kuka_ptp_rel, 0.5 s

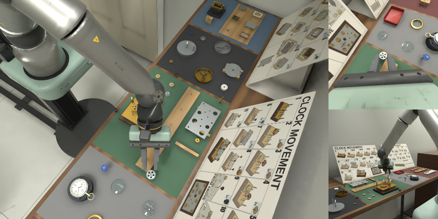R joints 17 35 22 114 -85 46 -51, 580 -115 911, 34 -56 -76, -85 -52 1, 22. Torso joints 516. Base. Camera 693 -234 1586, -23 39 -89, 85 53 1

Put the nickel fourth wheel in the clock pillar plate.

PTP_REL {A1 0.29, A2 2.17, A3 -1.17, A4 -1.02, A5 -2.48, A6 -1.32, A7 1.67}
GRIP(15.7)
